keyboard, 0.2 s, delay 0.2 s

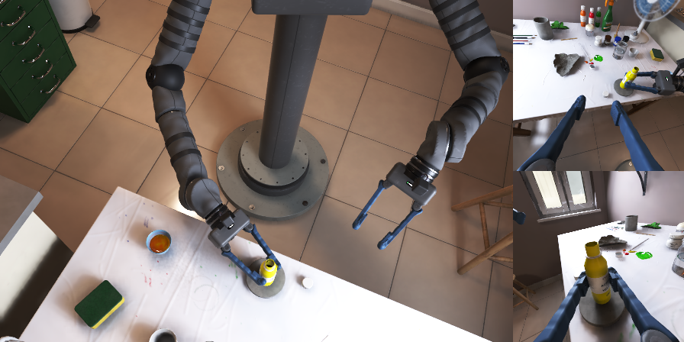R 90 1024 286, 68 25 -68, -70 -2 -71, 36. L 312 897 344, -49 67 -55, -76 -2 65, 52. Camera 1837, 5 88 48, 100 -6 0

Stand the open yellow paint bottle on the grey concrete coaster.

R> x10
